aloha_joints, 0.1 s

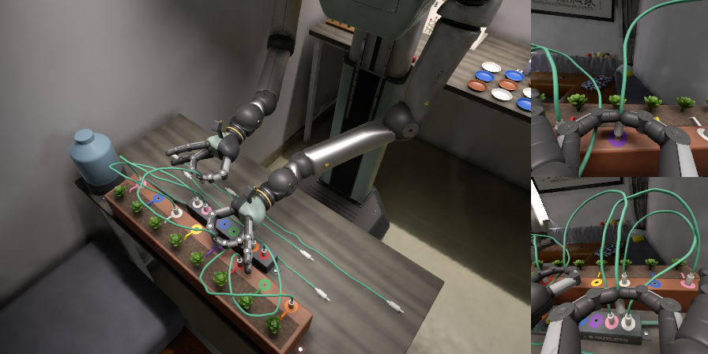R joints -5 10 -28 99 22 -12 95, 624 -116 149, 98 10 -17, 11 -99 1, 0, tips 0 -10 128, 23 103 128, 0 6 131, -23 103 128. L joints 17 0 -42 63 34 3 107, 720 33 124, 99 -9 -4, -9 -100 0, 0, tips 0 10 128, 23 -104 128, 0 -6 131, -23 -104 128. Torso joints 809. Base. Camera 968 397 855, -50 -41 -76, -64 77 0
[0.296, 0.008, -0.728, 1.106, 0.587, 0.048, 1.870, 0.00, 0.000, 0.010, 0.128, 0.023, -0.104, 0.128, 0.000, -0.006, 0.131, -0.023, -0.104, 0.128, -0.085, 0.173, -0.486, 1.721, 0.375, -0.201, 1.666, 0.00, 0.000, -0.010, 0.128, 0.023, 0.103, 0.128, 0.000, 0.006, 0.131, -0.023, 0.103, 0.128, 0.809, 0.000, 0.000, 0.000]

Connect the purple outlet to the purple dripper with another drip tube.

[0.287, 0.014, -0.726, 1.115, 0.582, 0.034, 1.872, 0.00, 0.000, -0.008, 0.115, 0.023, -0.104, 0.128, 0.000, 0.023, 0.103, -0.023, -0.104, 0.128, -0.085, 0.173, -0.486, 1.722, 0.376, -0.202, 1.665, 0.00, 0.000, 0.009, 0.114, 0.023, 0.103, 0.128, 0.000, -0.024, 0.104, -0.023, 0.103, 0.128, 0.809, 0.000, 0.000, 0.000]
